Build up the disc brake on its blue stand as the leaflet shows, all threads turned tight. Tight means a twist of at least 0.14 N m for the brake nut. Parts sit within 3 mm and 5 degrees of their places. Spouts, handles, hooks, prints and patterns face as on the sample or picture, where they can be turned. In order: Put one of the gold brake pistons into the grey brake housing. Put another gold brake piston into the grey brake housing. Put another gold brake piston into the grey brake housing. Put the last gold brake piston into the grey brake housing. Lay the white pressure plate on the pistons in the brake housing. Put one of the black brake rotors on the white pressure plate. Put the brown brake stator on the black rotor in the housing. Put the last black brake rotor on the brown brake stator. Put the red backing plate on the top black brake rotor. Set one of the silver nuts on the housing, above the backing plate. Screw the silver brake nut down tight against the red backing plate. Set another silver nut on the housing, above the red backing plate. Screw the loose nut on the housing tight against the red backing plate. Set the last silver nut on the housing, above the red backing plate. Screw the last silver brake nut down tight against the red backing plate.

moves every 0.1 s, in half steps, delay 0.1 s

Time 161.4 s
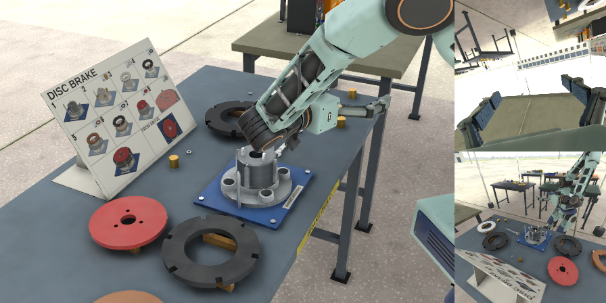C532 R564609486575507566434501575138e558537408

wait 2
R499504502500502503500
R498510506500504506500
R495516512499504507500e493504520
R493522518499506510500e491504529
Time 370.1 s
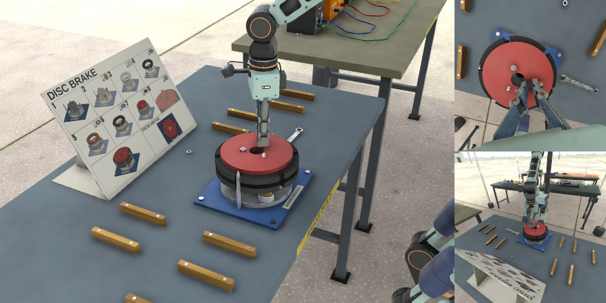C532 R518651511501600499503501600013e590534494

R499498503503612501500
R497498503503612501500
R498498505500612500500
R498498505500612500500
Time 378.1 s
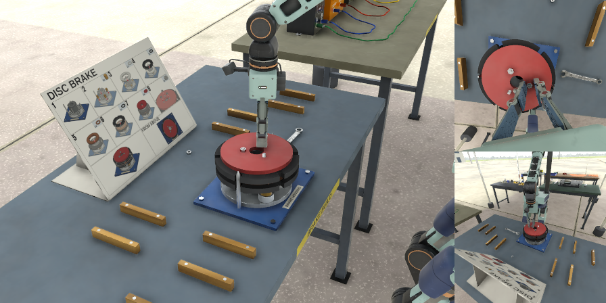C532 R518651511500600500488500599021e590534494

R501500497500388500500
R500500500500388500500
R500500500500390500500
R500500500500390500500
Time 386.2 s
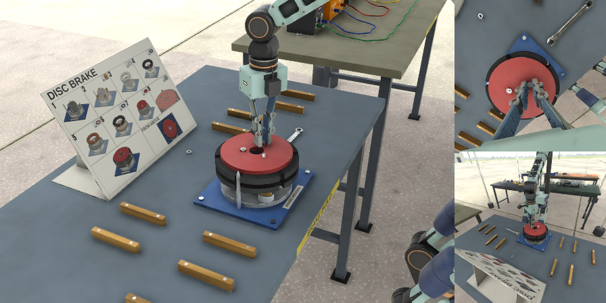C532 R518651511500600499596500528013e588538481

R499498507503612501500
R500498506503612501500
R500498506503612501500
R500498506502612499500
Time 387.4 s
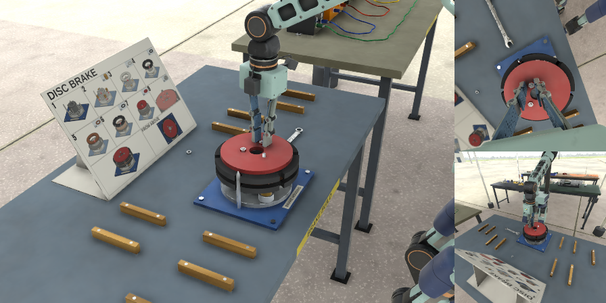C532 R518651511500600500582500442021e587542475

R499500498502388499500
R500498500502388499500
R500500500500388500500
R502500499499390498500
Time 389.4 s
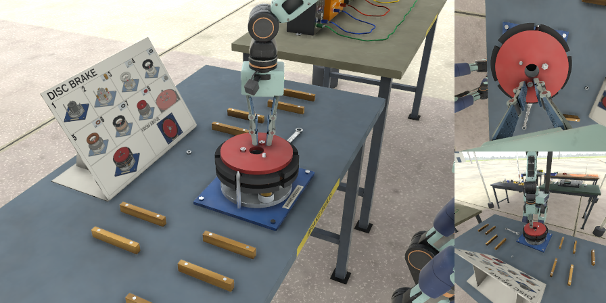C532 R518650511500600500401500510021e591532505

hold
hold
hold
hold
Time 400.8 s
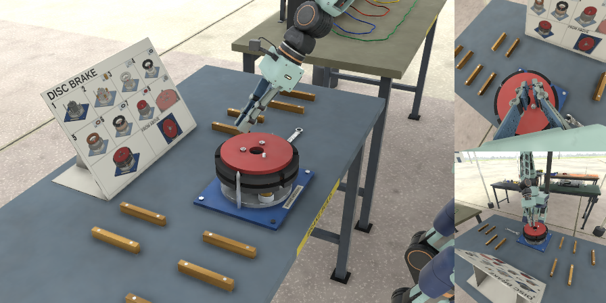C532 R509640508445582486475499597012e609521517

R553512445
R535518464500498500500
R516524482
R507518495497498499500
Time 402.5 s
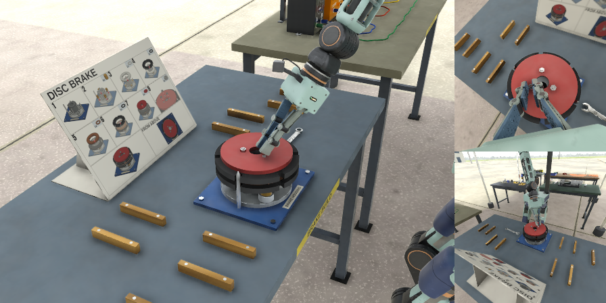C532 R519648497445582485473500596012e611522525

R500506500
R500506500
hold
hold
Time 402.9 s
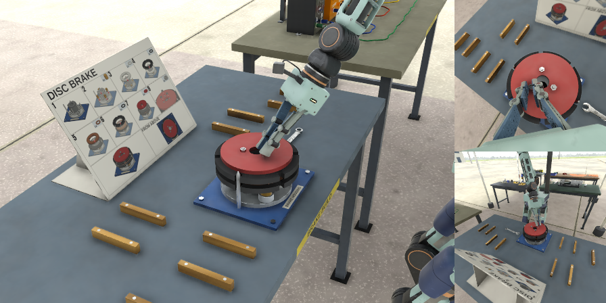C532 R520649497445582485473500596012e610523527

R500500500500500500511
hold
hold
hold
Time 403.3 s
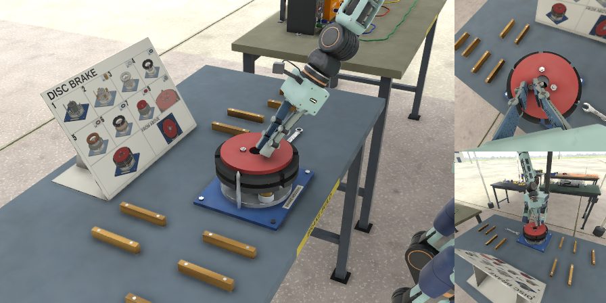C532 R520649497445582485473500596021e610523527

R502506499501500497500
R500506500502500490500
R497502499503500488500
R497494497503500488500
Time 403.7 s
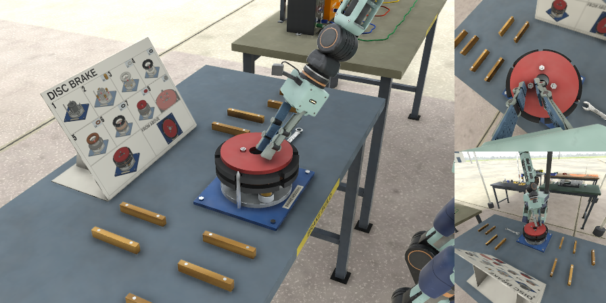C532 R520650497448584485473500596023e609522521

R497496499504500483500
R496496500507500480500
R498500501508502477500e483512429
R499502503510502472500
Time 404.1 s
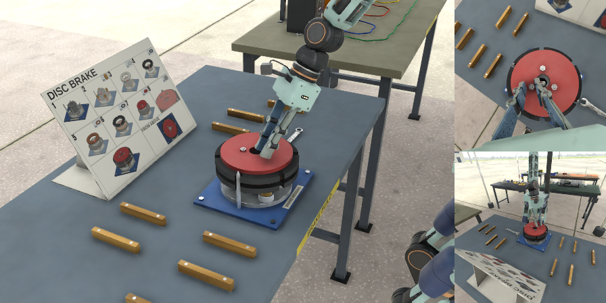C532 R519649496458590487472501596023e606521499

R497504503510500467500
R495504498511500465500
R497504499511502465500
R500502500508500468500
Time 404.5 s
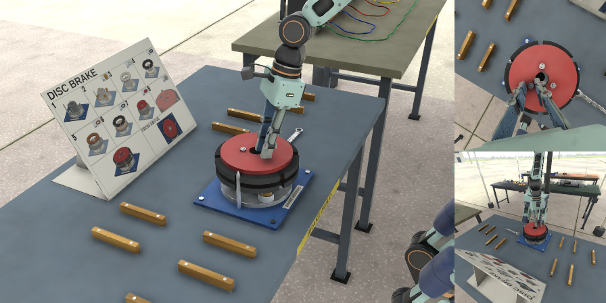C532 R519649497480598494473500596023e600526487

R500502500506496474497
R500502500506462484500
R499502498504420494500
R500500500500396500500
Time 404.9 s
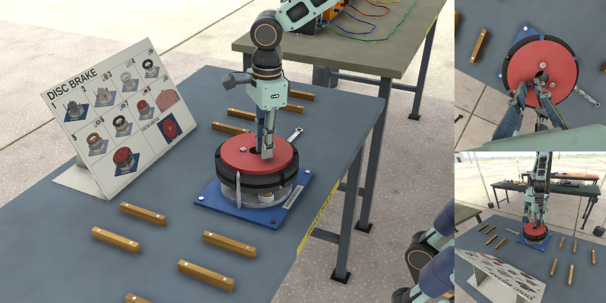C532 R519650497500600500462500592021e592533484

R500500500498388501500
R500500500500390500500e500494530
R500500500500390500500
R499500498500388500500
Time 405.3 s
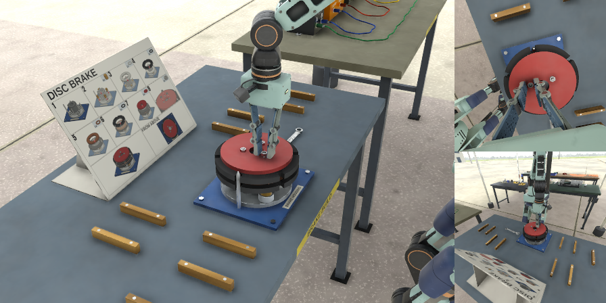C532 R519650497500600500407500537020e592532491

R500500500500390500500
R500500500500388500500e499500529
R502500499500392500500
R501500497500428500500
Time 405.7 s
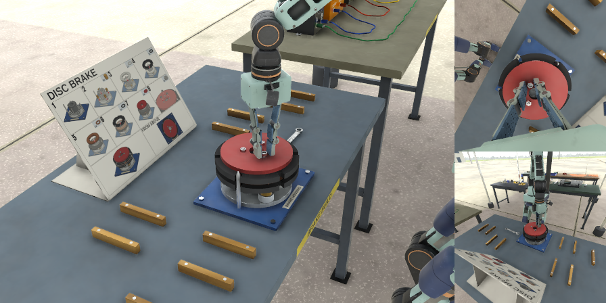C532 R518650497500600500411500455020e592531498

R500500500500472500500
hold
hold
R498504501499502498497
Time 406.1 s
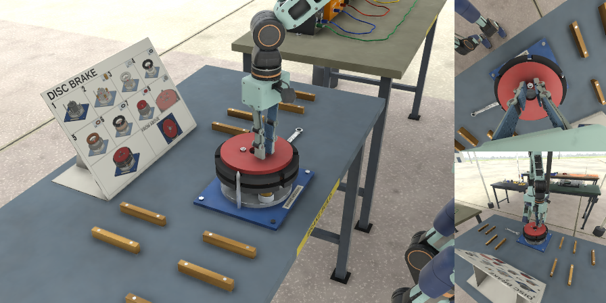C532 R519650497500600500430500429020e592531501

R499506503497504499489
R499506503
R498502501500502500500
hold
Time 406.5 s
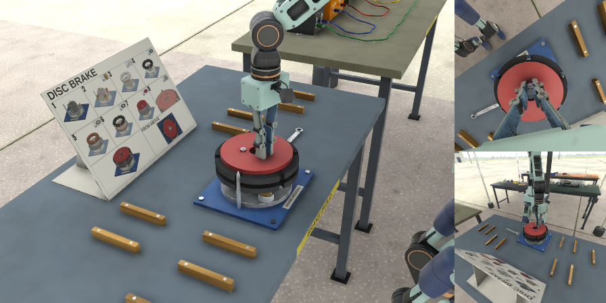C532 R518650497500600499429499430013e591532501

R498502501500508500500
R499502503501546502500
R499502503501588502500
R499502503500608500500e502500462
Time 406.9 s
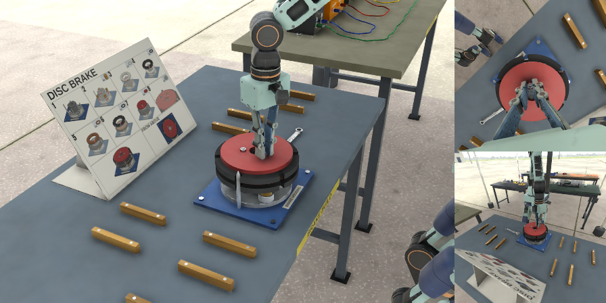C532 R518650497500600499409499457013e592532499

R499502503500612500500
R499502503502614499500
R499502503502614499500
R499502503502612499500
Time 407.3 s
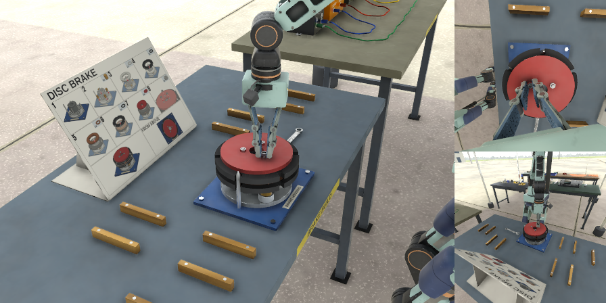C532 R518650497500600499405500530013e592532493

R499502503500610500500
R499502503500610500500e501508461
R499502503502612499500
R499502503502612499500
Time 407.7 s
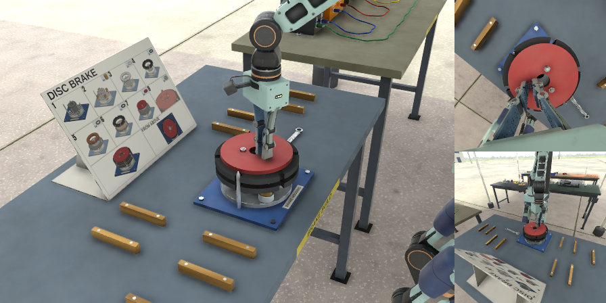C532 R518650497500600499458500591013e592533486

R499500503501612502500
R499500503501610502500
R499500503500610500500e496516460
R499500503500612500500
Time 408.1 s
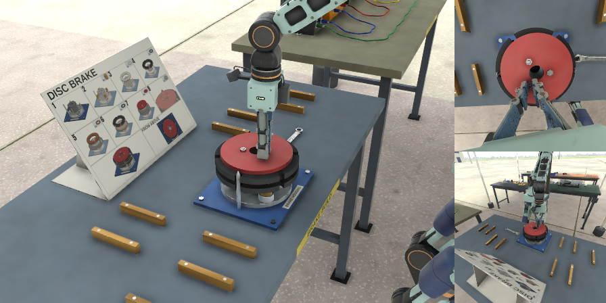C532 R518651497500600500539500592013e591536478

R499500503502612499500
R499500503502612499500
R499500503501612502500
R499500503501612502500e499524461
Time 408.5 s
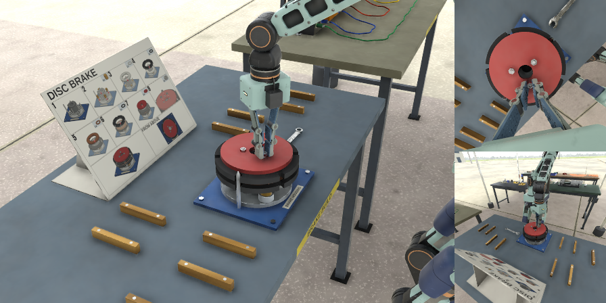C532 R518651497501600500595499532013e591540471

R499500503500612500500
R499500503502612499500
R499500503503602501500
R499500503503566501500
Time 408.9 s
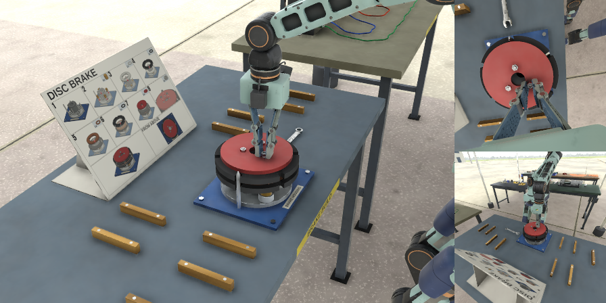C532 R519651497501600500588499452013e590545464

R499500503500516500510
R499500503500458500508e501494508
R499500503500412500500
R500500500502390499500
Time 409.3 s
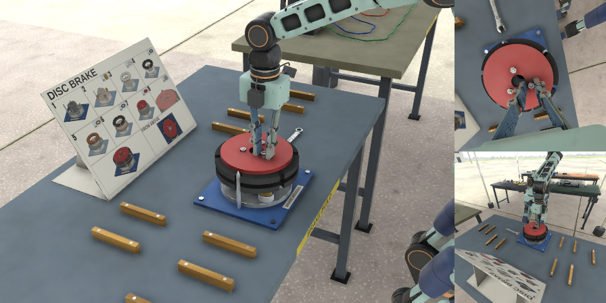C532 R518651497501600500594499465021e590544464

R499498498500388500500
R499500498500388500500e504478529
R500500500500388500500
R500500500500388500500
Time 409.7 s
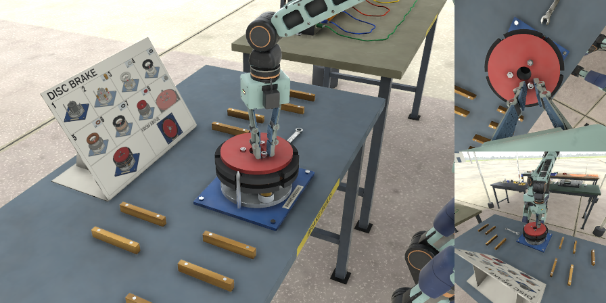C532 R518651497500600500593500537021e591541469

R501500502500390500500
R500500500500390500500e504486529
R501500497502388499500
R502500499502388499500
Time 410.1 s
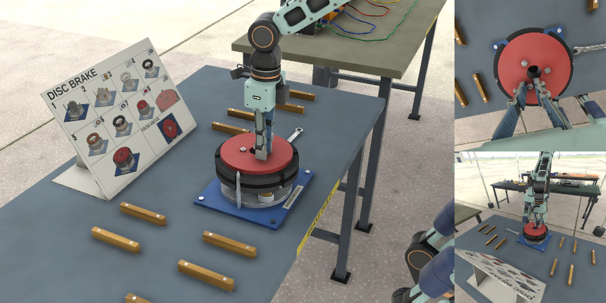C532 R518651497499600500535500594021e591536476

R500500500499390498500
R498500501499390498500
R500500500500388500500e501490532
R502498499500388500500
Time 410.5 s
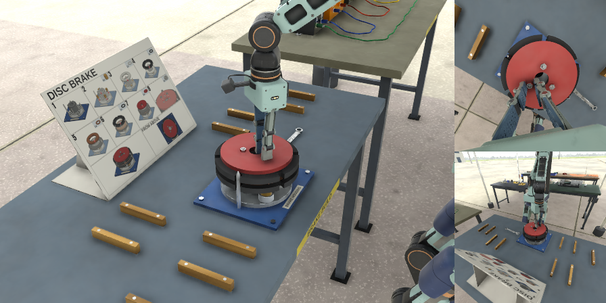C532 R518651497500600500453500588021e591534484

R502500499500390500500
R498500501500388500500
R500500500500390500500e499498529
R500500500500390500500
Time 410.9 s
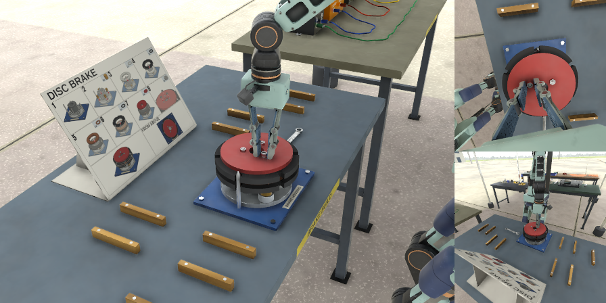C532 R518650497499600500403500525021e592532492

R501500497500396500500
R500500500500434500500
R500500500
hold
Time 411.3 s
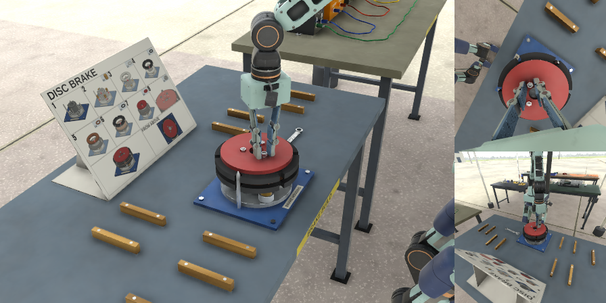C532 R518650497500600500406499465021e592532497

R500500500500500500500
hold
R500500500500500500489
hold
hold
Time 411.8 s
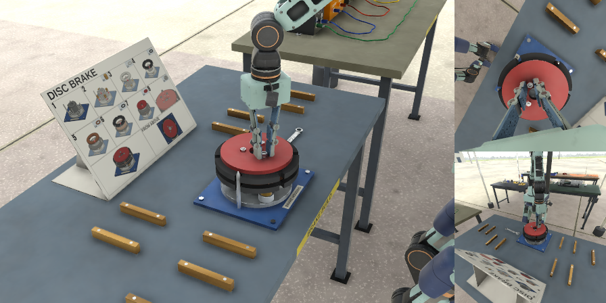C532 R518650497500600500406500465013e592532497

hold
R500500500500508500500
R500500500500546500500
R500500500500588500500
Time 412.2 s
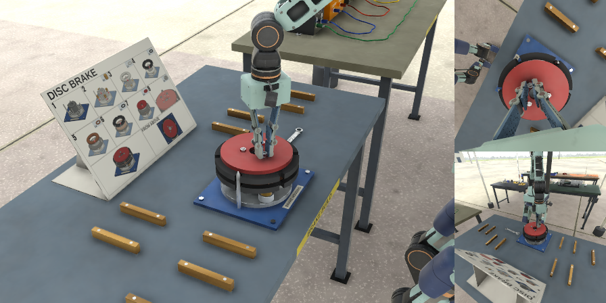C532 R518650497500600500404500472013e592532497

R500500500500608500500e500504463
R498500501500612500500
R498500501500610500500
R498500501500610500500
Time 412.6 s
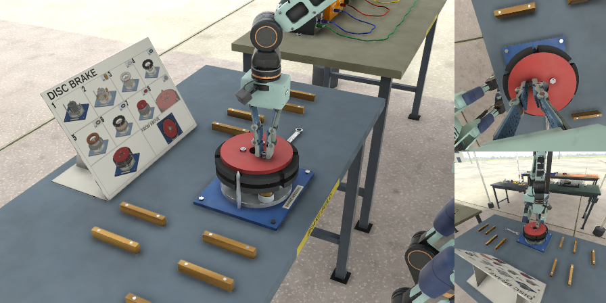C532 R519651497500600500418500558013e592533489

R498500501500610500500
R498500501501612502500e499508461
R498500501501610502500
R499500503501612502500
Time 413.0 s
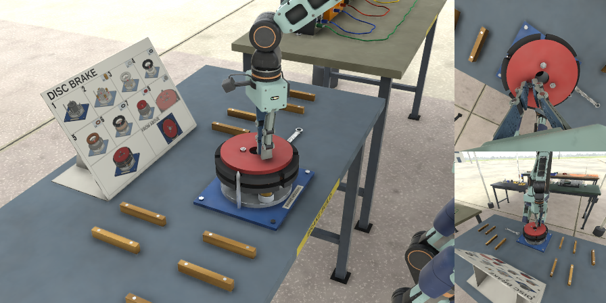C532 R519651497500600500488500599013e592534482

R497500503500610500500e499516461
R497500503500610500500
R497498503501612502500
R497498503503612501500
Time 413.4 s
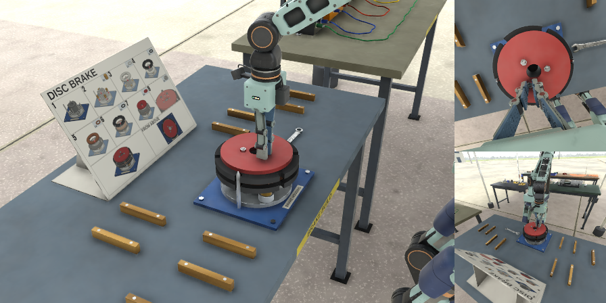C532 R519651497500600500566500575013e591538474

R497498503503610501500
R498498505501612502500e497522462
R498498505501612502500
R498498505503612501500
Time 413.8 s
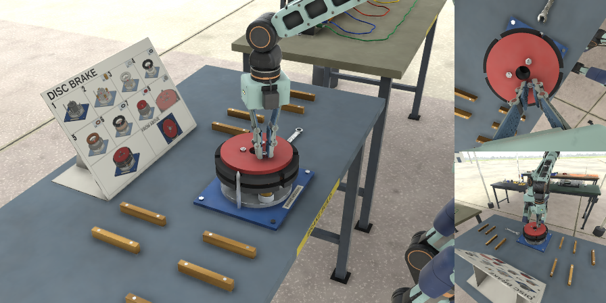C532 R519651497500600500599500512013e591541468

R500498504503610501500
R500498504501604502500
R500498504500564500500
R500498504502516499510
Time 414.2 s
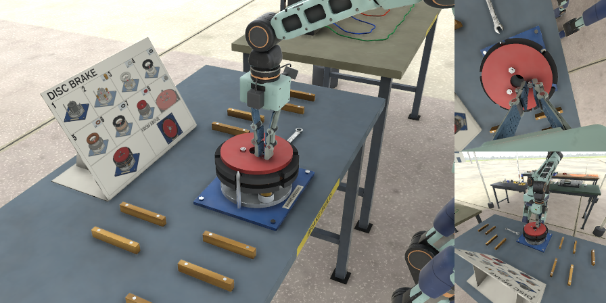C532 R518651497500600500579499439013e590546462

R500498504502458499508e502494504
R501500502500412500500
R500502500500392500500
R500500500500388500500
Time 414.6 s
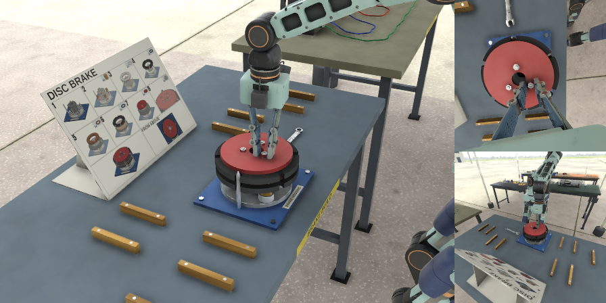C532 R518651497500600500597500475021e590544464

R500500500502388499500e504480529
R500500500500388500500
R502500499499388498500
R501500502500390500500e502484532
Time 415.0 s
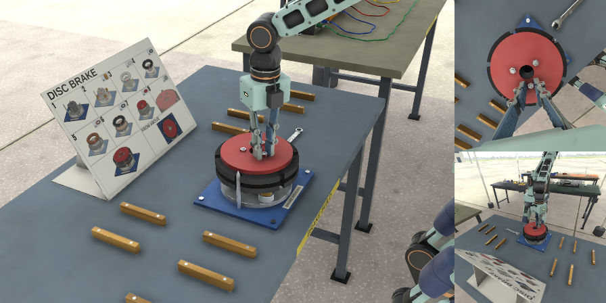C532 R518651497500600500583500555021e591539471

R500500500500388500500
R502500499502388499500
R500498500500390500500
R500500500499390498500
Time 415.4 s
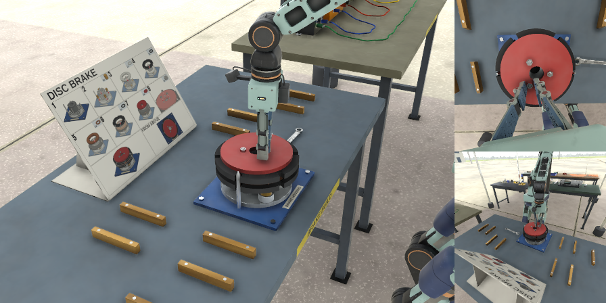C532 R518651497499600501514499599021e592536478

R498500501500390500500e500492530
R499500498500388500500
R502500499500390500500
R500500500500388500500
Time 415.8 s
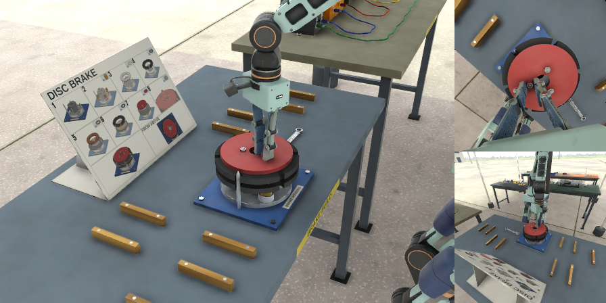C532 R518650497499600500428500570021e592533488

R500500500500388500500
R500500500500388500500e499496529
R500500500500390500500
R499500498500396500500
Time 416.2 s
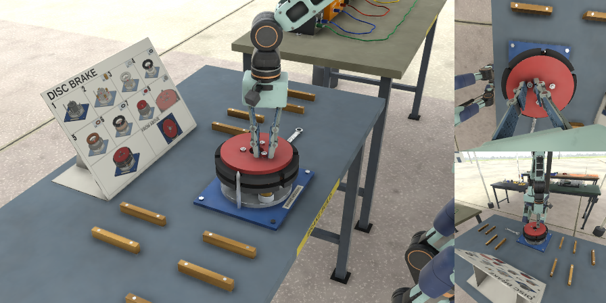C532 R518651497500600499400500493021e591532495

R500498500500436500500
R502500499500478500500
R502500499
hold
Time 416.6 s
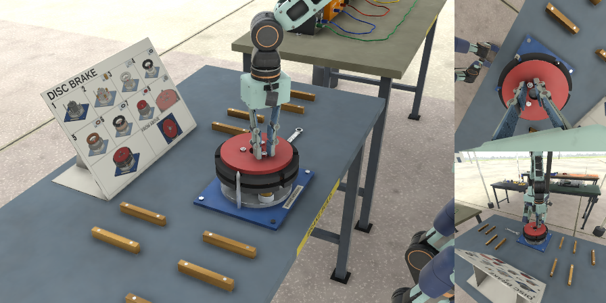C532 R518650497500600499406500465021e592532497

hold
hold
R500500500500500500489
hold
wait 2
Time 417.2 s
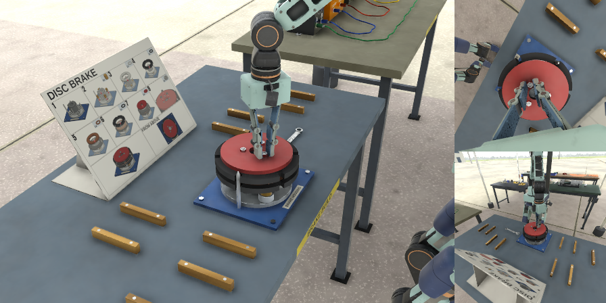C532 R518650497500600499406499465013e592532497

R500500500500526500500
R500500500500570500500
R500500500500600500500
R500500500500608500500e499506461
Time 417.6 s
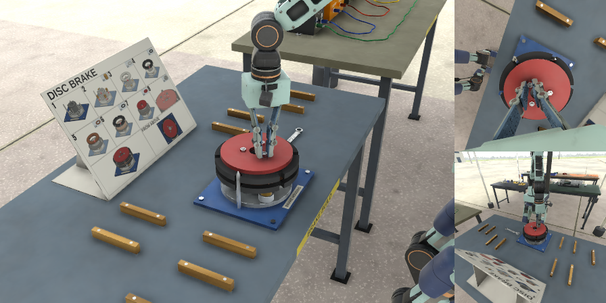C532 R518650497500600499400500499013e592532494

R498500501500610500500
R498500501500612500500
R498500501500612500500
R498500501500612500500
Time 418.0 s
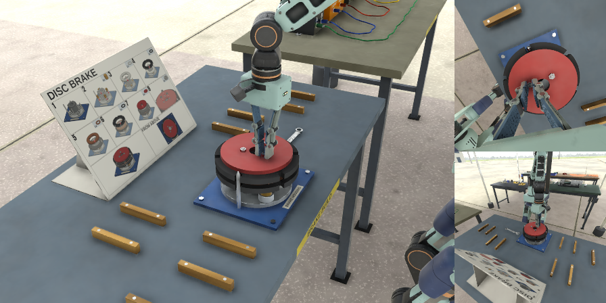C532 R519650497500600499425500566013e592533488

R498500501500612500500e498510460
R496500502500612500500
R496500502503610501500
R497500503503610501500
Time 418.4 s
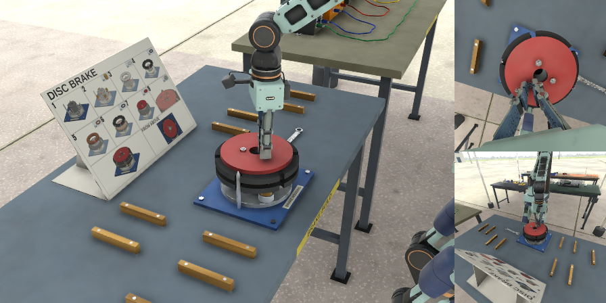C532 R519651497500600499499501600013e591535480

R497500503501612502500
R497500503501612502500e498518464
R497500503501612502500
R498500505501612502500
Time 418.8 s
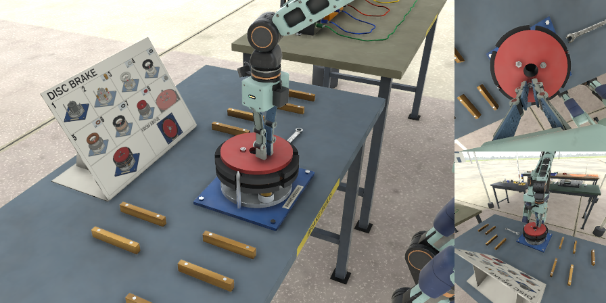C532 R519651497500600500573500568013e591538473

R498500505501610502500e498524464
R498500505502610499500
R498500505502612499500
R500498504501612502500
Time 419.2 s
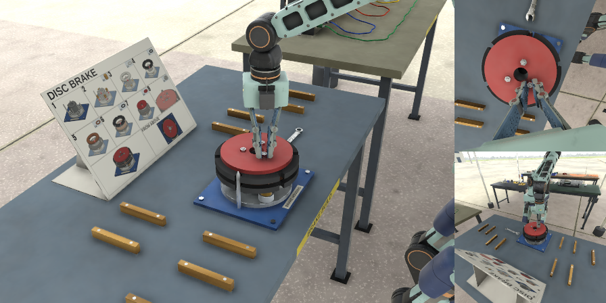C532 R518651497501600500600499491013e590543466

R500498504501588502500
R500498504503542501500
R500498504502486499510e498502496
R500498504502432499508
